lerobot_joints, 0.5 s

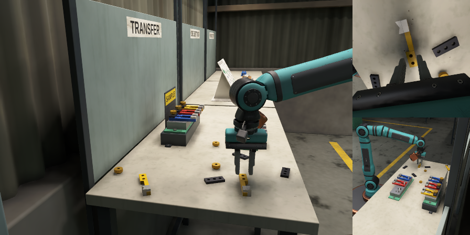R joints 3 -6 110 0 76 101, 587 -28 39, -1 0 -100, 97 -24 0, 27. Base. Camera 869 699 406, -11 -96 -26, -99 12 -2
{"j1.pos": 3.0, "j2.pos": -6.0, "j3.pos": 110.3, "j4.pos": -0.1, "j5.pos": 75.9, "j6.pos": 101.0, "grip.pos": 24, "forward.pos": 0.0, "left.pos": 0.0, "turn_left.pos": 0.0}

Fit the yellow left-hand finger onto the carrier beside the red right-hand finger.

{"j1.pos": 3.1, "j2.pos": -5.8, "j3.pos": 111.5, "j4.pos": -0.1, "j5.pos": 74.5, "j6.pos": 100.7, "grip.pos": 32, "forward.pos": 0.0, "left.pos": -0.1, "turn_left.pos": 0.0}
